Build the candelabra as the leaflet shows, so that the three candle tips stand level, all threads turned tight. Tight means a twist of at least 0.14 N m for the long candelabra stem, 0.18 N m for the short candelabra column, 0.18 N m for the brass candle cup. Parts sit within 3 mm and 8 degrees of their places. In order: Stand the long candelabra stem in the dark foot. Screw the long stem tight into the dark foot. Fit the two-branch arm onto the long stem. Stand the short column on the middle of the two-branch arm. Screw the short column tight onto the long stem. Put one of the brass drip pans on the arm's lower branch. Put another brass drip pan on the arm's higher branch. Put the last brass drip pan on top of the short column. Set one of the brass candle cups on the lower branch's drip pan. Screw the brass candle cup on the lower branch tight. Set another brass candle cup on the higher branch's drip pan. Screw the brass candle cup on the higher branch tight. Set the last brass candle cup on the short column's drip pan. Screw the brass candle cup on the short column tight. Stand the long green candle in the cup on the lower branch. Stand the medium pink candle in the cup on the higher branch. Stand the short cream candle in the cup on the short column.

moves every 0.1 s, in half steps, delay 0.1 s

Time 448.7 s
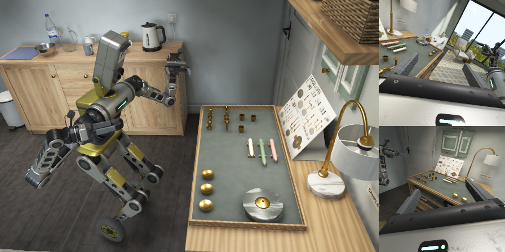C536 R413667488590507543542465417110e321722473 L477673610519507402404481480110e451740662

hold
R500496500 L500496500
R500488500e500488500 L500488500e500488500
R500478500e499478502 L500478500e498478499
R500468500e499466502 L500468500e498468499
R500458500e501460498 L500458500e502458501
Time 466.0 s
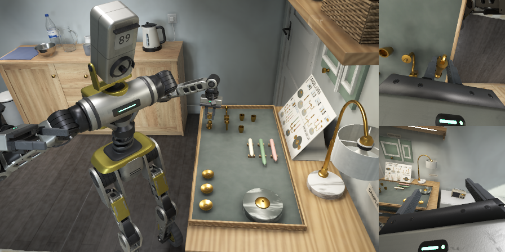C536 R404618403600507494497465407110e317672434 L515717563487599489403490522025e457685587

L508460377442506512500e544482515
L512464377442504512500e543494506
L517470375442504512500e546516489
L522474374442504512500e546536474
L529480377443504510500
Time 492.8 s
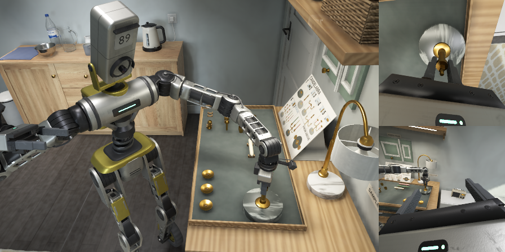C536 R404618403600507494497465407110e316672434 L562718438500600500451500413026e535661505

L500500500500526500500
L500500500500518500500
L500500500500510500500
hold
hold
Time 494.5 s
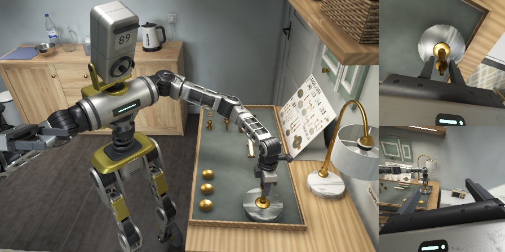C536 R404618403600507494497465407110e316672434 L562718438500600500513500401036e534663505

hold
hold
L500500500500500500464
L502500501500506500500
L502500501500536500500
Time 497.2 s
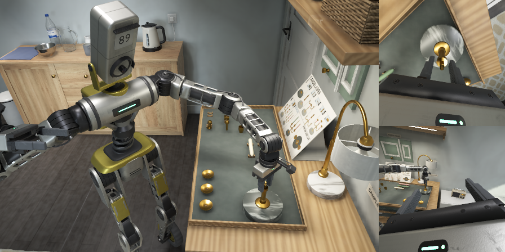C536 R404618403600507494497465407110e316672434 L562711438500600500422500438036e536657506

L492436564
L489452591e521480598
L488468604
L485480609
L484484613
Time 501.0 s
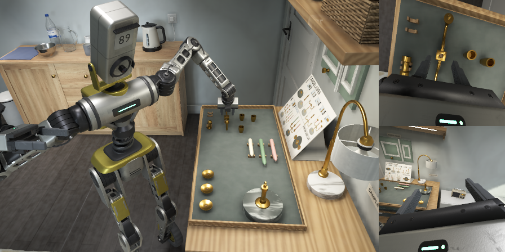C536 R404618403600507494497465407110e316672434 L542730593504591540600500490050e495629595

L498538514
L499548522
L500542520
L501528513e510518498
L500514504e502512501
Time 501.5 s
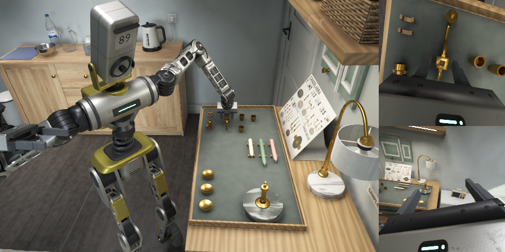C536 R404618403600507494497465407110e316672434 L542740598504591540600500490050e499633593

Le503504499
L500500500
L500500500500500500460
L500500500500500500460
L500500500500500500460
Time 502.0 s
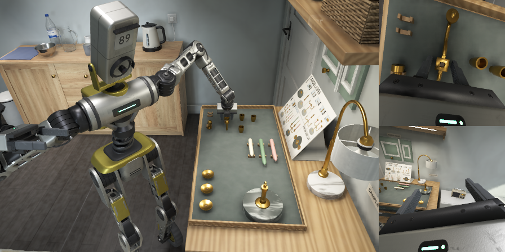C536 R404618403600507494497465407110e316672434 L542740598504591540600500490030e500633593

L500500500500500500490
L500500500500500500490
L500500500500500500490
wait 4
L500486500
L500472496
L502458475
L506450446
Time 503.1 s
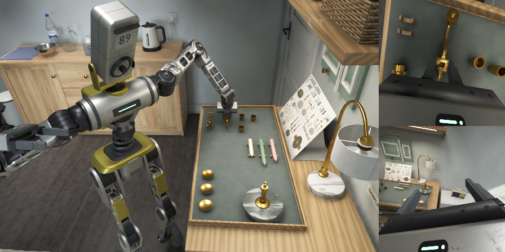C536 R404618403600507494497465407110e317672434 L542737597504591541600500490028e497631594

L510454413
L510466397e524514491
L513474390e538524484
L514476388e547524477
L512478387e555524469
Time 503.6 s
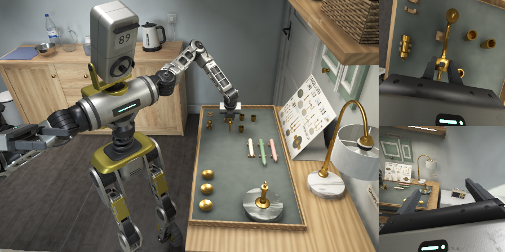C536 R404618403600507494497465407110e316672434 L545727573504591541600500490028e504634591

L514476388e557528464
L514476388500506500500e556530461
L514476388498514499500
L514476388498520499500
L514476388497522501500
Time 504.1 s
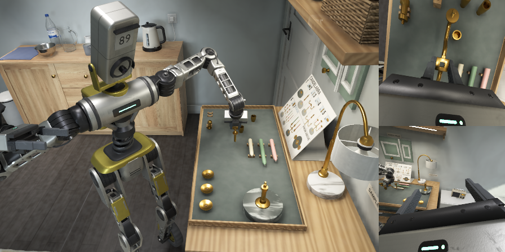C536 R404618403600507494497465407110e316672434 L548721543507591540599500484028e519641579

L514478388499522502500
L515478389500522500500
L514476386500524500500
L514474388500524500500e546516413
L514476388500522500500e541508411
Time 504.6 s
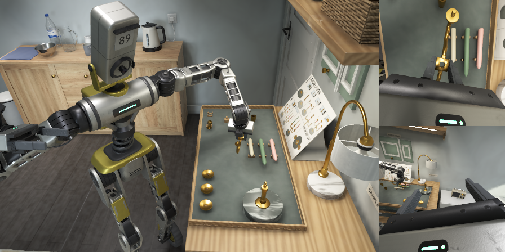C536 R404618403600507494497465407110e316672434 L552715513514592538593501463028e533647559

L515476389501522498500
L515476389501518498500
L514476388499514497500
L512474387498508499500
L511476389
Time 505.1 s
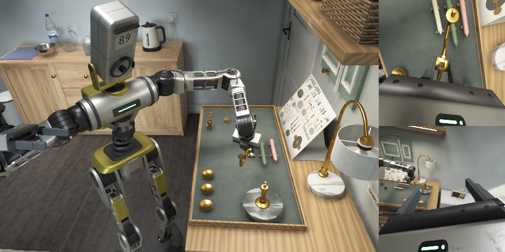C536 R404618403600507494497465407110e316672434 L556709483521591535586500449028e540649533

L513476390
L513476390e490492391
L511476389e481486387
L513478390
L515486395
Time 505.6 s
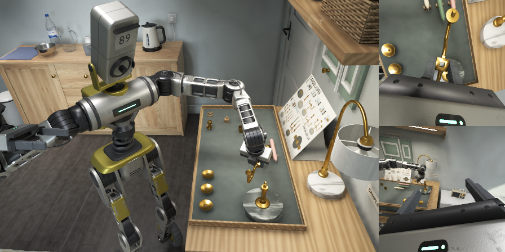C536 R404618403600507494497465407110e316672434 L559703454520591535586501449028e536648503

L516498409
L512510446
L510518482
L508518501
L506510502
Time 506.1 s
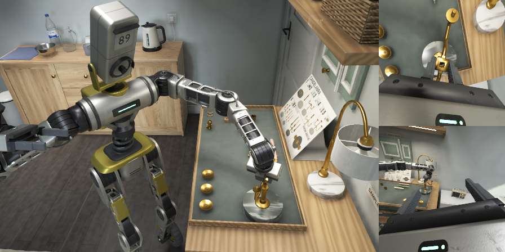C536 R404618403600507494497465407110e316672434 L562704439521591535586500449028e529649488

L502502501
hold
hold
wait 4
L500500500
L500504500
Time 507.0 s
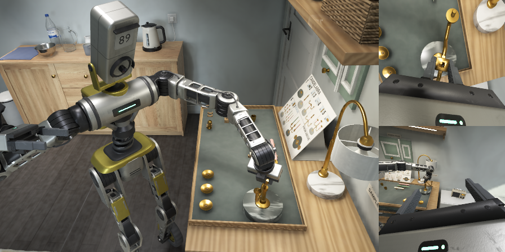C536 R404618403600507494497465407110e316672434 L562705439521591535586500448028e529649488

L499508502
L499508502
L499508502
L500508500
L500508500
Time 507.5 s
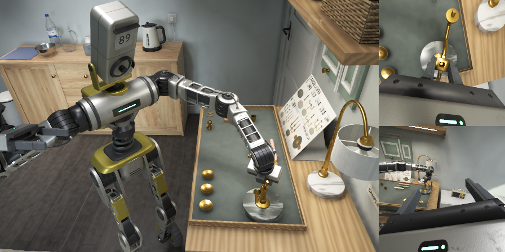C536 R404618403600507494497465407110e316672434 L562708439521591535586500448028e529650488

L500510500
L500510500
L500508500
L498508499
L498508499
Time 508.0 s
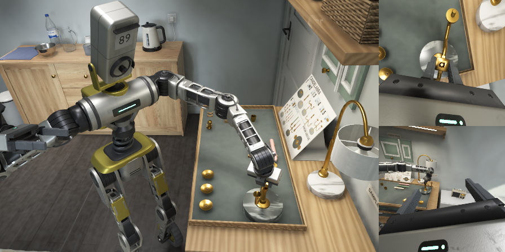C536 R404618403600507494497465407110e316672434 L562710439521591535586500448028e529652488

L500510500
L500508500
L500508500
L500508500
L500506500
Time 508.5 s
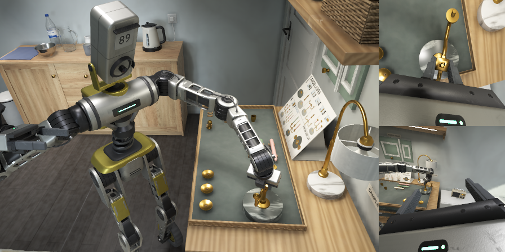C536 R404618403600507494497465407110e316672434 L562713439521591535586500448028e528653488

hold
hold
L500500500500500500514
hold
hold
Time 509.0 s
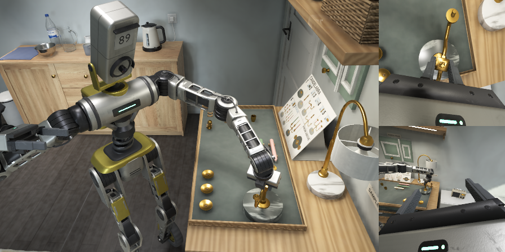C536 R404618403600507494497465407110e316672434 L562714439521591535586500448042e528653488

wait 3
L498488495
L496474494500500500504
L504452502
L513438521
L517442555e538466564
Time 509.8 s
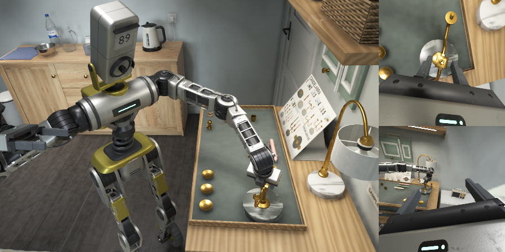C536 R404618403600507494497465407110e316672434 L563707439521591535586500448046e530649490

L516458590
L505472609
L491482612499500502500
L480490611
L476494612
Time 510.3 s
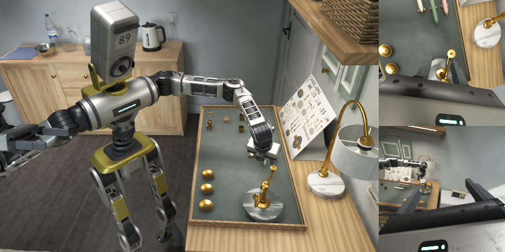C536 R404618403600507494497465407110e316672434 L564697464521592534585500448046e540645519

L472496610
L469496611e493492612
L467498610502496501500e484492607
L466500609502494501500e476492605
L463502610502492501500
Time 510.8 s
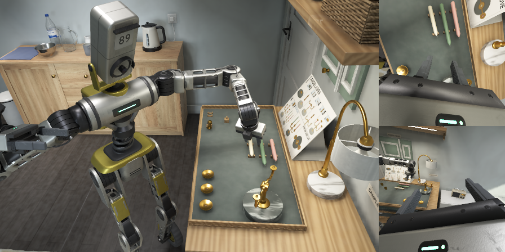C536 R404618403600507494497465407110e316672434 L556696493521592534586500449046e537644548

L461504610504488502500
L459506609504484502500
L460510607504482500500
L458512606504482500500
L455516605504484500500
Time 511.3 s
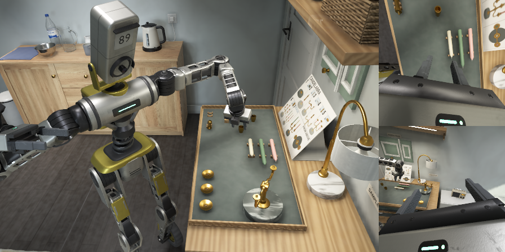C536 R404618403600507494497465407110e316672434 L546698522516591539592500460046e524642574

L453522604504484500500e424488580
L452526601504484500500e418490573
L451532599504484500500
L449538593504484500500
L444548589504484500500
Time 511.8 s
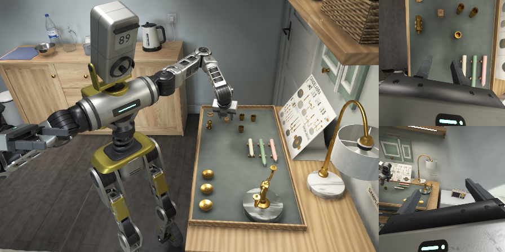C536 R404618403600507494497465407110e316672434 L533705549511589544597501474046e502637592

L443554582505484498500e432476531
L444564574505484498500e449484522
L447572566505486498500e471486511
L458578556504488500500e497496501
L470576544503492499500
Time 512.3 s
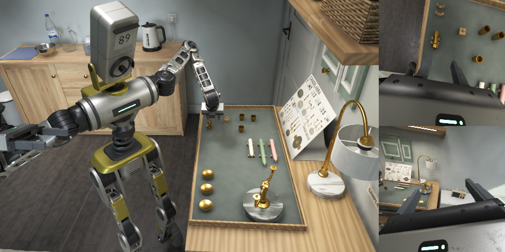C536 R404618403600507494497465407110e316672434 L518721569506587549599500488046e492633596

L484560528
L494538515
L499518506
hold
hold
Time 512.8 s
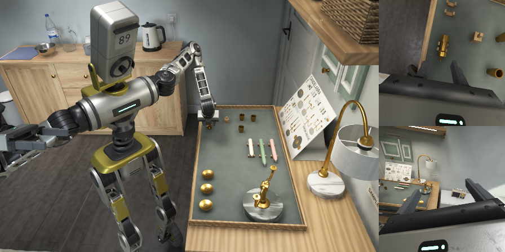C536 R404618403600507494497465407110e316672434 L515733575505586550600500490046e496634595

hold
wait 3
L500510504
L500522509e519502491
L501536518e539496480
L502546525e548496475
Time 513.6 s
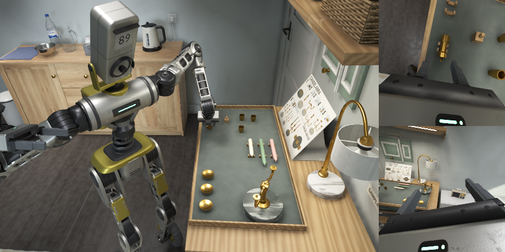C536 R404618403600507494497465407110e316672434 L515736576505587550600500490046e500634593

L501540522e541502476
L500526515e526500485
L501512507
hold
L500500500
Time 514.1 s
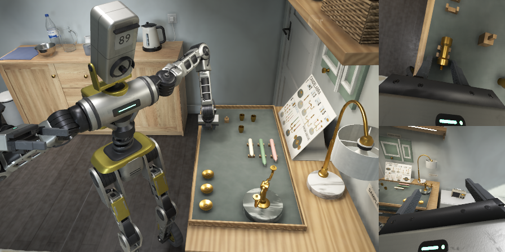C536 R404618403600507494497465407110e316672434 L516743580505587550600500490046e506634589

L500500500500500500460
L500500500500500500460
L500500500500500500465
hold
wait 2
L500486500e496490500
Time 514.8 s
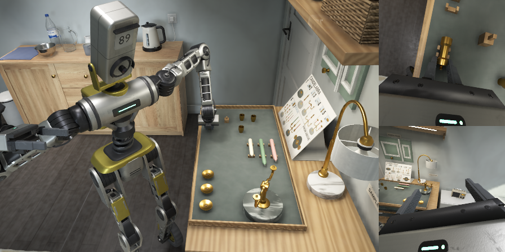C536 R404618403600507494497465407110e316672434 L516743580505587550600500490025e506634589

L502472494e493478501
L517462470499498497500
L536460442496496494500
L550462419490492487500
L557466409485488478500
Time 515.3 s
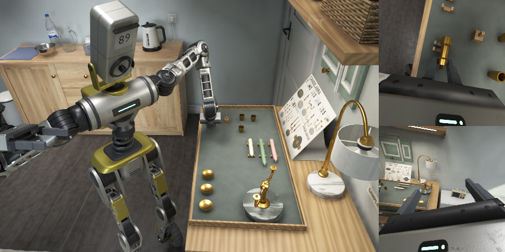C536 R404618403600507494497465407110e316672434 L521735572507588548600497493025e506632589

L560470402480482472500e514526493
L561470400477478468500e517528492
L559468399473478467500e521524487
L557466398471478466500e528520480
L555466398470478468500e532522477
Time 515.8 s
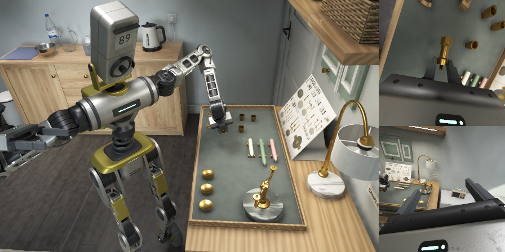C536 R404618403600507494497465407110e316672434 L536727546524592532595470513025e511638586

L553466397470478469500
L550464395467478470500
L548462394466476472500
L545462395464478473500
L541462396464478473500
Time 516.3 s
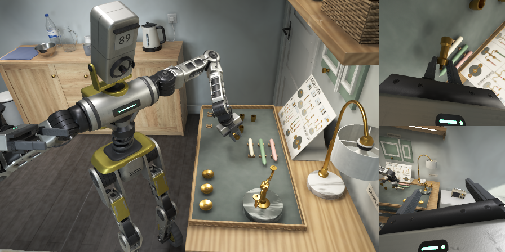C536 R404618403600507494497465407110e316672434 L550718518544589512578455544025e522643577

L535460393463478475500
L532456392462480477500
L526456389462480477500
L522456390459480478500e541506426
L517454390459482480500
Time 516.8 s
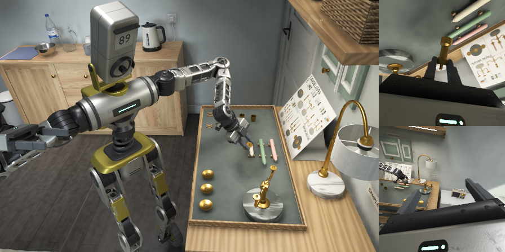C536 R404618403600507494497465407110e316672434 L559707489562578493557460572025e533646560

L512452392458484482500
L506454391458484482500
L504454391457486484500
L498452390459488484500e518508414
L497454392463490486500e513506414
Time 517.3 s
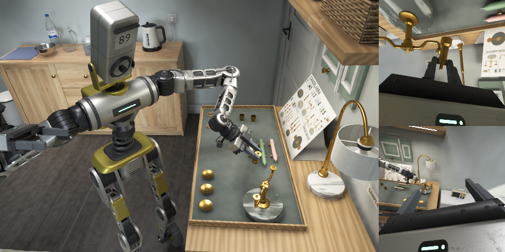C536 R404618403600507494497465407110e316672434 L561695460576561477540484590025e539649538

L501470398472494490500e506510415
L509488410481496494500e500512424
L512504442490498498500e498508449
L514512473
L511512494
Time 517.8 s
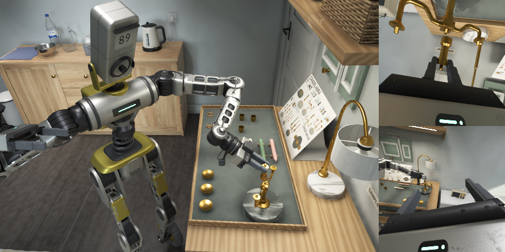C536 R404618403600507494497465407110e316672434 L563690438581550470535500594025e540651522

L507508499
hold
hold
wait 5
L500500500498500499500
L499504502
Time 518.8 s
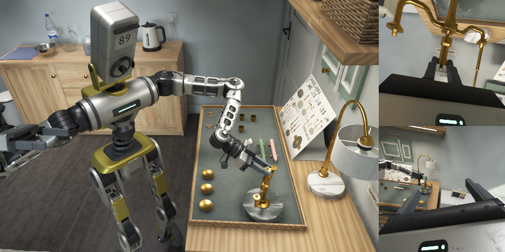C536 R404618403600507494497465407110e316672434 L564692437581550470535500594025e540651522

L497508501
L497508501
L498508499
L500508500
L500510500
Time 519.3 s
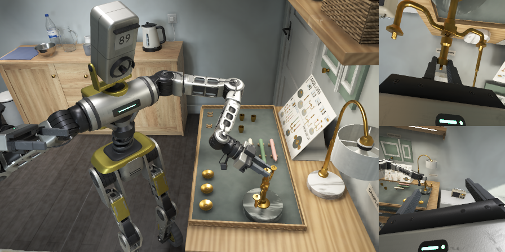C536 R404618403600507494497465407110e316672434 L564694438581550469535500594025e540652522

L500508500
L500506500
hold
hold
L499502502500500500511
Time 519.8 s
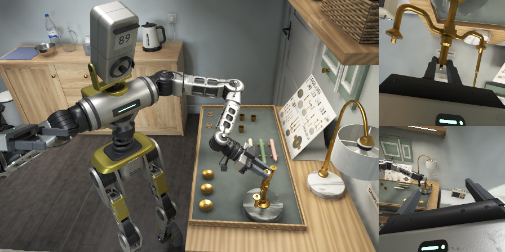C536 R404618403600507494497465407110e316672434 L564695437581550469535500594025e540653522

hold
hold
hold
L501500498501500503500
L503502499505500518500
L502504501515500537500
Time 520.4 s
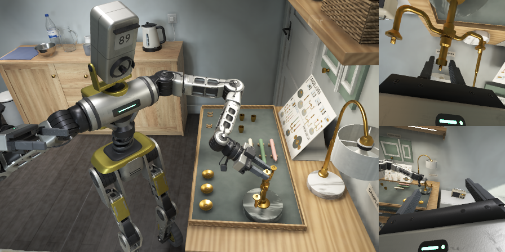C536 R404618403600507494497465407110e316672434 L564695438580552470535500594036e540652522

L501508503523500558500
L497510501530500576500
L496508500524488585500
L489508500516468588500
L487508501510442578500
